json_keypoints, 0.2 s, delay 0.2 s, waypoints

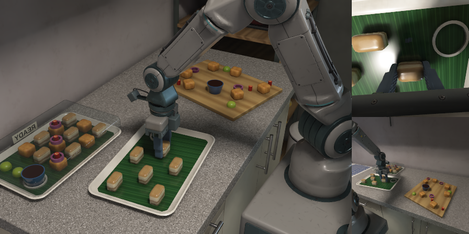R 446 144 25, 0 -1 -100, 20 -98 1, 43. Camera -81 850 682, 48 -70 -53, -82 -57 0
{"arm": {"points": [445.8, 144.7, 145.3, 440.0, 174.7, 25.1, 452.5, 113.0, 25.6]}}

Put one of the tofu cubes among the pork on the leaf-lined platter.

{"arm": {"points": [446.1, 145.0, 144.1, 437.9, 179.7, 23.8, 453.5, 107.7, 24.5]}}
